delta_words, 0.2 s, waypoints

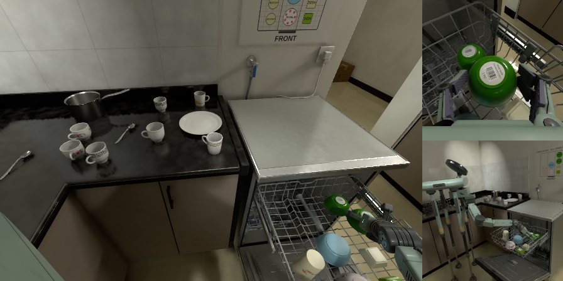R 606 692 362, 39 70 61, 84 0 -54, 96. Base. Head 32 39. Camera 1345, 0 63 78, 100 0 0

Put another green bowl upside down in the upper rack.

R left 1 down 38 away 3 tipaway 0 close 4 B500500500
